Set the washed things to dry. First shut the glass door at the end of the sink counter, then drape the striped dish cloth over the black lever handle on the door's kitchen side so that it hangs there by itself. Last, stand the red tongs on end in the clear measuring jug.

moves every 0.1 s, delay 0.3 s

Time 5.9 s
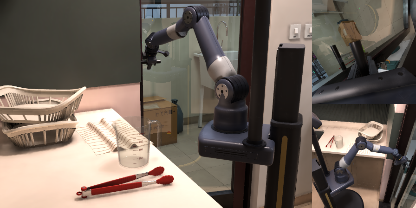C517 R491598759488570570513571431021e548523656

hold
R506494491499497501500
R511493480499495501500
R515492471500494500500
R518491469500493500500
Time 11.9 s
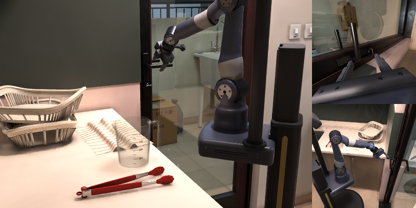C517 R499587696471569566552569450065e579504614

R478511463506486490500
R478510463505486490500
R478510463505486490505
R477510462506486490500
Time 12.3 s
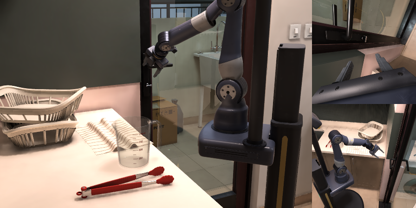C517 R490591681468568566569564467069e577504614

R477510462506486490500
R478510463505486490500
R478510463505485490504
R478510463505486490500
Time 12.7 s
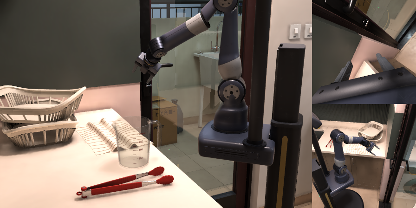C517 R479595664465568565584554489074e569505614

R478510463505486490500
R477510462506486490500
R478510462506486490504
R478510463505486490500
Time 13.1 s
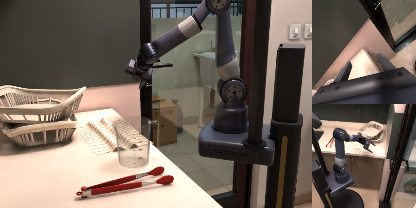C517 R468599647463568563591539512078e560507611

R478510463505486490503
R478510463506486490500
R479509463506486491500
R480509465505487491500
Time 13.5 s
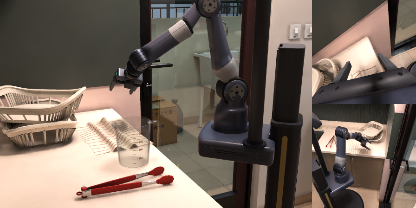C517 R457604630461569560591522534085e549511606

R483508470504489492500
R487506478503492494500
R493503488502495497503
R498501495
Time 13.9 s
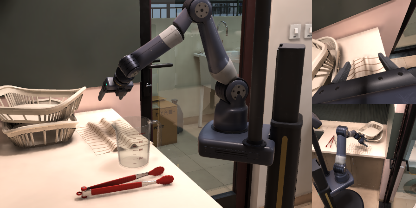C517 R446608613459571558584503555085e540515599

hold
hold
hold
hold
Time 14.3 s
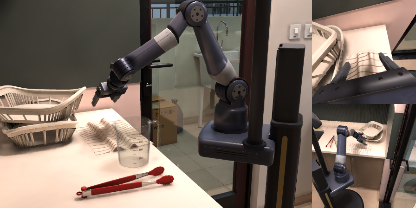C517 R444609609459571557581500558088e538517598

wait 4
R498510504
R494521508500500500503
R491530511
R489534512500499500505
R489532513
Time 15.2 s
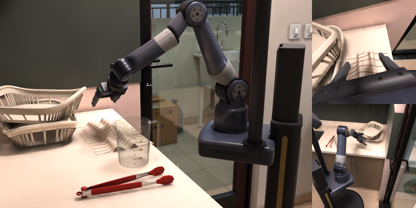C517 R443612610459571557581500558088e535519598

R490528514
R492521513
R495515510
R498508506
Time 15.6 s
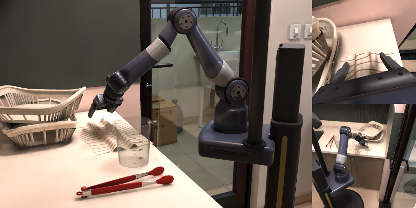C517 R438626616459571557581500559094e525526598

hold
hold
hold
hold
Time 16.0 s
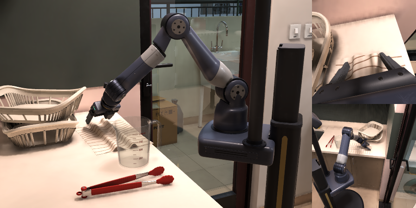C517 R435632619459571557581500559094e521528599

hold
R501502500500501500500
R501505500
R501506500
R502506501
R502505501
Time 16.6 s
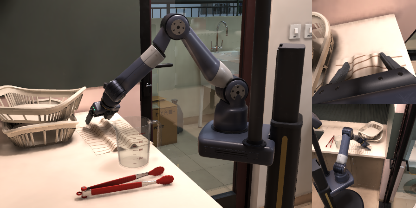C517 R435633619459571558581500558094e521529599

R502505501
R501505501
R501506500
R502500501
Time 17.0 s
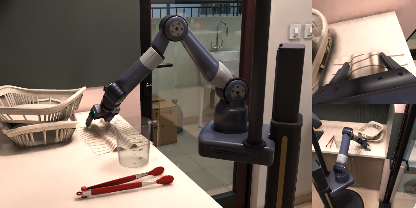C517 R435635619459571558581500558094e520530598

R502500501
hold
hold
hold
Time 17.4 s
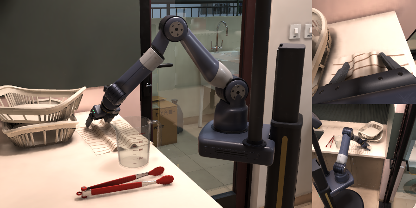C517 R435635619459571558581500558094e519530598

hold
R501500500500500501490
R501500500500500501490
R502501501500500500490
R502501501500500500490
R502500501500500500490
R501500501499500500490
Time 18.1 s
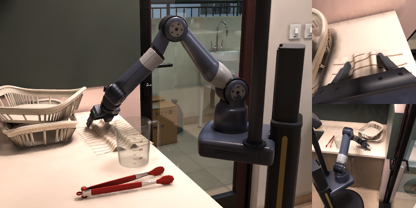C517 R435635619459570558581500558080e519530598

R501500501499500500490
R502500501500500500490
R502500500500500501490
R501500500500500501490
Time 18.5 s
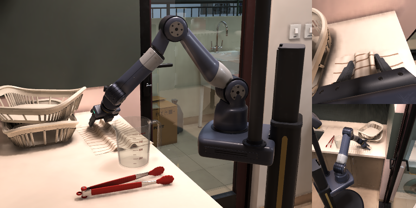C517 R435635619459571557581500558060e520530599

R501500501500500500490
R502501501500500500490
R502500501500500500490
R502500500500500500490
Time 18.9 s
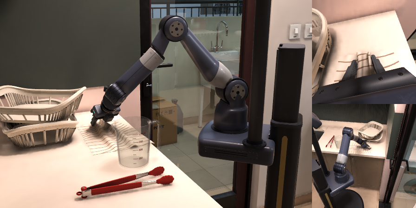C517 R435635619459571558581500558040e519530598

R501500501500500500490
R501500501500500500490
R501500501500500500490
R502501501500500500493
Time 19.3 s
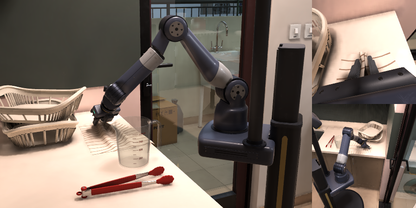C517 R435635619459571558581500558020e520530598

R502501501500500501495
hold
hold
hold
